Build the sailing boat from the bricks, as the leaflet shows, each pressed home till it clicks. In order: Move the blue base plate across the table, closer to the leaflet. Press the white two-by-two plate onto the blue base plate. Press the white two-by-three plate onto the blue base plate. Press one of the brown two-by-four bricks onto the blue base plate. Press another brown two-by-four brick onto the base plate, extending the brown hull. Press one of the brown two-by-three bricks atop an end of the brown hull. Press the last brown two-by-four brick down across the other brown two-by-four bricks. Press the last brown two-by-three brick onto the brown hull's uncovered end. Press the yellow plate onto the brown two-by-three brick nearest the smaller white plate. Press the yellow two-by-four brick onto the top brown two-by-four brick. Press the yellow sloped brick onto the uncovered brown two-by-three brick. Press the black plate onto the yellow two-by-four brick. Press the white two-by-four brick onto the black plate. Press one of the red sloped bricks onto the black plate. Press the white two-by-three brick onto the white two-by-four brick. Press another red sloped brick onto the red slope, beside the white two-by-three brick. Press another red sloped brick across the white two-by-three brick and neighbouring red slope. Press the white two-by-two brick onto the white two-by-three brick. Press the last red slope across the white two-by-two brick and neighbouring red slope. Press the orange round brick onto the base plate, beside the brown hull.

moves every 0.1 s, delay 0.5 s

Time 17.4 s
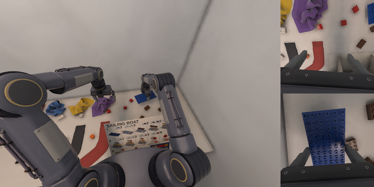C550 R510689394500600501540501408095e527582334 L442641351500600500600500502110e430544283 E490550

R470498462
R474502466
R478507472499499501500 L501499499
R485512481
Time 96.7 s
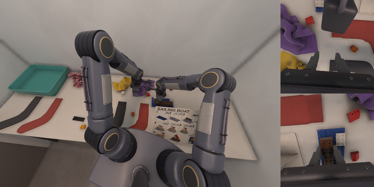C557 R537688351501600500509500600030e571575307 L495671359500600500485500401044e465549323 E520557

R501508499
R501505498
R501503498
R501503499
R501505499
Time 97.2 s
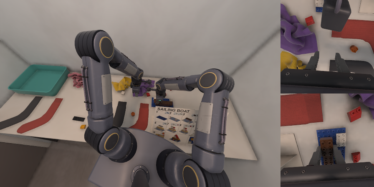C557 R538692351501600499510501599030e571577308 L495671359500600500485500401044e465549323 E520557

R501508498
R501511498
hold
hold
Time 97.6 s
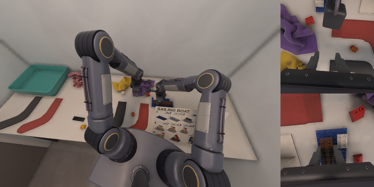C557 R538694351501600500510500599030e570578309 L495671359500600500485500401044e465549323 E520557

R501504498
R500500499
hold
R500499499
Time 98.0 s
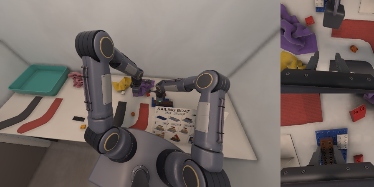C557 R538695352501600500510500599030e570579310 L495671359500600500485500401044e465549324 E520557

hold
hold
R500499499500500500513 L500499499500500500503
hold
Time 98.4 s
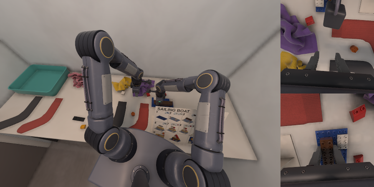C557 R538695351501600500510500599030e570579309 L495671359500600500485500401044e465549323 E520557

hold
hold
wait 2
R501495499 L495500500500499500500
R501486499e505494496 L486502502500498500500
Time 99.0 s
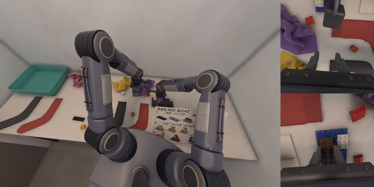C557 R538695351501600500510500599038e570579309 L495671359500600500485500401044e465549323 E520557

R504477497500502500500e508488492 L476503505500496500500
R510472495500505500500e511482488 L468503508500495500500
R519470493500509500500e515478484 L461503510500495500500
R529470491500512500500e519477480 L456504511501495500500
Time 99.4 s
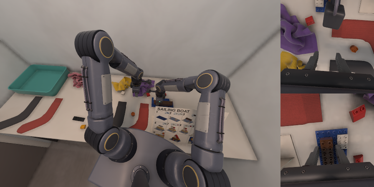C557 R538695351501600500510500599043e570578309 L494671359500600500486500401047e465549323 E520557

R536470489500515500500e522476476 L452504512501494500500
R539472487500516500500 L452503512500494500500
R540474487500516500500 L451503512500494500500
R539476487500515500500 L452503511500494500500
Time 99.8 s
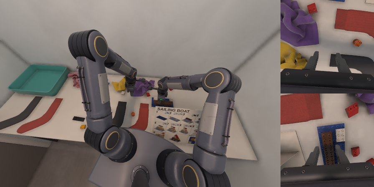C557 R542683350501600500517500598043e575570304 L481673363500600500492500400047e458550324 E520557

R541476487500515500500 L452503512500494501500
R541478487500515500500 L452503512500495501500
R543479486500516500500 L451504512500494500500
R543479486499516500500 L451504512501494500500
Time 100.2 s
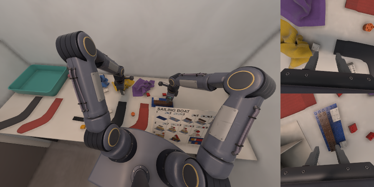C557 R559671345500600500540500592043e585560292 L459675368500600500501500400047e446552325 E520557

R542481486499515500500 L453504511501494500500
R544483486500515500500 L452505512500494501500
R541487487500515500500 L453506512500494501500
R537492488500513500500 L453506512500495500500
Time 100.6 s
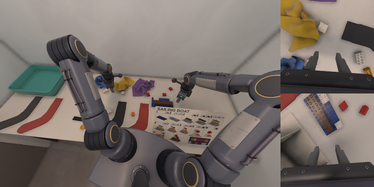C557 R577661339500600500560500580043e592553280 L438677374500600499510499401047e436556326 E520557

R530499490500510500500 L451507512501494500500
R518507494500507500500 L452509511501494500500
R509509497500504499500 L454511511500494500500
L453513512500494501500
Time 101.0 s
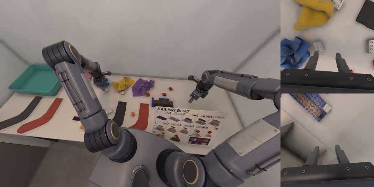C557 R595654334500600500577500564043e596550270 L417679380500600500519500402047e428563328 E520557

L458514511501495501500
L464516508501495500500
L474517506501496500500
L486516503
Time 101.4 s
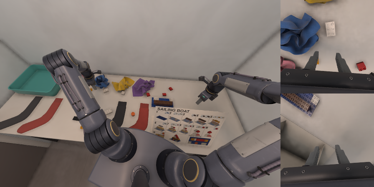C557 R604656331500600499584500554043e599550269 L396684385500600499528499404047e419574331 E520557

L494511501500499501500
L498504500
hold
hold
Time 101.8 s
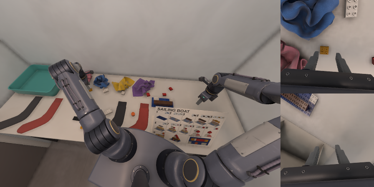C557 R605656331501600499584500554043e599550269 L380691390501600500535500406047e413588333 E520557

hold
hold
hold
L502499498
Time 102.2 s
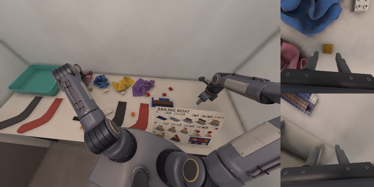C557 R604656331501600499584500554043e599550269 L378694390500600500536500407047e412592334 E520557

hold
L501498499
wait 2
L501510499
L501521499
L501522499
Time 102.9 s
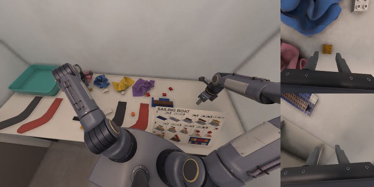C557 R604656331501600499584500554043e599550269 L378694390500600500536500407047e412592334 E520557

L501515500
L501507499
hold
hold
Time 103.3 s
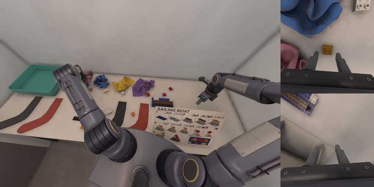C557 R604656331501600499584500554043e599550269 L379699390500600500536500407047e411595335 E520557

L500499499500500500460
L500499499500500500460
L500499499500500500460
hold
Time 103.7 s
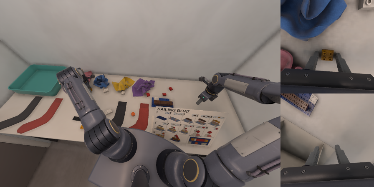C557 R604656331501600499584500554043e599550269 L379703390500600500536500407047e411598336 E520557

L501498498501500500460
L501498499501500500469
L500499499500500500500
hold
L501498499
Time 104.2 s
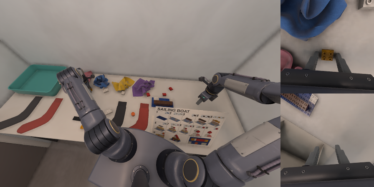C557 R604656331501600499584500554043e599550269 L379704390500600500536500407036e411599336 E520557

L501490499
L502481498
L508472496500501500500
L518467495500502500500
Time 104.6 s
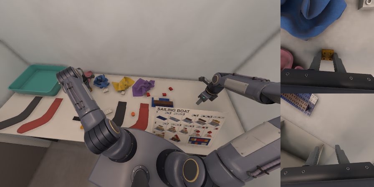C557 R604656331501600499584500554043e599550269 L379704390500600500536500407031e411599336 E520557

L532469493500502500500
L543474490500503500500
L550479488500504500500
L551484487499504500500e525469497
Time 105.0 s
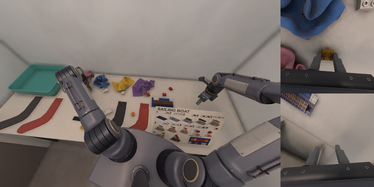C557 R605656331501600499584500554043e599550269 L379698390500600500536500407031e412592334 E520557

L553488487499504499500e526473497
L552490488500504499500
L552491488500503500500
L552492488500503500500
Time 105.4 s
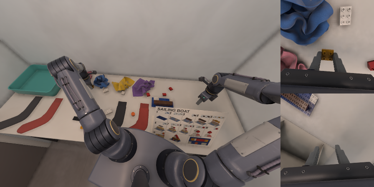C557 R604656331501600499584500554043e599550269 L394686387499600501532501405031e419574331 E520557

L553493487500504500500
L553494487500504500500
L553495488500504500500
L553496488499504499500
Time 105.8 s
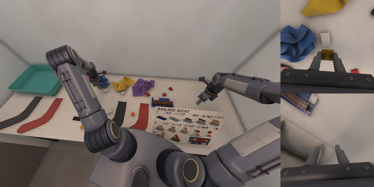C557 R604656331501600499584500554043e599550269 L417681382500600500526500403031e430563330 E520557

L554497487500504499500
L553497487500503500500
L553497487500503500500
L552498488500504500500
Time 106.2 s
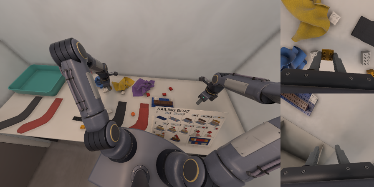C557 R604656331501600499584500554043e599550269 L440679377499600501521501402031e441557328 E520557

L552499488500504500500
L554499487500504499500
L553499487500504499500
L552500488500504500500
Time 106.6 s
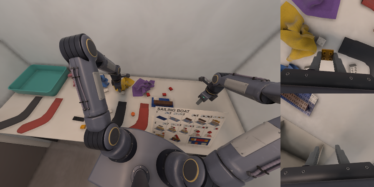C557 R604656331501600499584500554043e599550269 L463677371500600500515500401031e453554328 E520557

L553500488500504500500
L552500488500503499500
L553501487500503499500e536507496
L552502488500504500500
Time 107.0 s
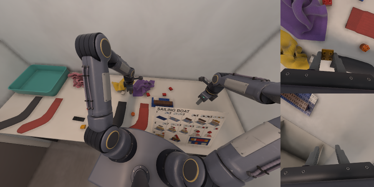C557 R604656331501600499584500554043e598550269 L486677366500600500509500400031e465553328 E520557

L551502488500504500500
L552503487500504499500
L553504487500504499500
L552505488500503500500
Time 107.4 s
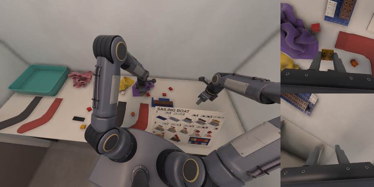C557 R604656331501600499584500554043e598550269 L510678361500600500504500400031e481555327 E520557

L553507488500503500500
L551509488500504499500
R499499499 L545511489501504499500
L536512491501503499500
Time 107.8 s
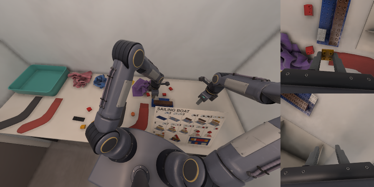C557 R604656331501600500584500554043e598550269 L533679356500600500498500400031e495560325 E520557

L524513494500502500500
L513513497
L505508499
hold
